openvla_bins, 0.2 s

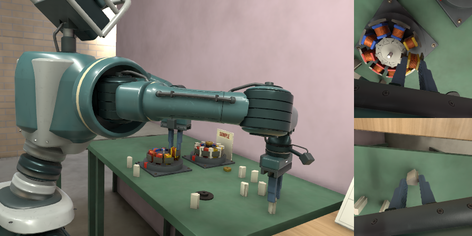R 276 221 825, -4 99 16, -64 10 -76, 24. L -8 111 1135, -5 98 17, 88 12 -46, 23. Base. Camera 1206, 5 -99 -16

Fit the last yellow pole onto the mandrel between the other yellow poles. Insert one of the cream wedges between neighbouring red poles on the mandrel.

128 128 128 128 128 128 0 127 133 129 129 128 129 0 128 128 128
